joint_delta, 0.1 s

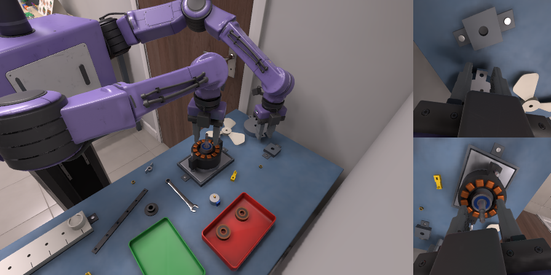R joints 100 -6 81 70 72 101 -57, 463 131 117, -1 0 -100, -98 -19 1, 46. L joints 112 34 37 69 -35 -73 -14, 608 324 31, 0 0 -100, -79 -61 0, 32. Torso joints 716. Base. Camera 646 -289 544, -29 67 -68, 91 41 1

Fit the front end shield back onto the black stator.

R579575534618534548387500 L488498499497494515494500 B500500500
